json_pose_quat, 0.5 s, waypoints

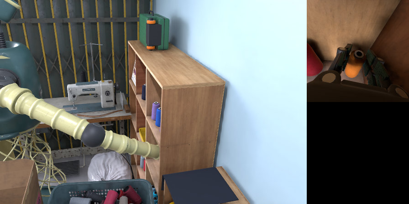R 1117 -325 103, 89 -12 -44, -14 -99 0, 43. Base. Camera 614 -1480 1108, 16 89 -42, 99 -17 2
{"arm": {"position": [1.117, -0.325, 0.103], "rotation": [0.035, 0.847, -0.061, 0.527], "gripper": 0.043}, "base": [0.000, 0.000, 0.000]}

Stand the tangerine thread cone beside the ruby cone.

{"arm": {"position": [1.123, -0.325, 0.096], "rotation": [0.036, 0.847, -0.060, 0.527], "gripper": 0.030}}
